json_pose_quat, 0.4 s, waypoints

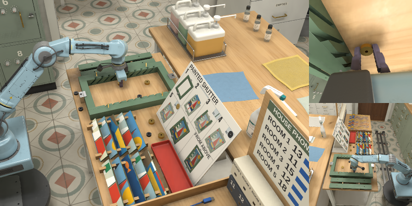R 680 43 854, 0 0 -100, -6 -100 0, 26. Base. Camera 329 -1312 1968, 28 69 -67, 93 -36 2
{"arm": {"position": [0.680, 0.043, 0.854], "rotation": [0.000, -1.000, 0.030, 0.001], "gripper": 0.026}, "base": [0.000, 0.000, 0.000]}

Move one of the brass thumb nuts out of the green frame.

{"arm": {"position": [0.662, 0.049, 0.886], "rotation": [0.000, -1.000, 0.028, 0.001], "gripper": 0.000}}
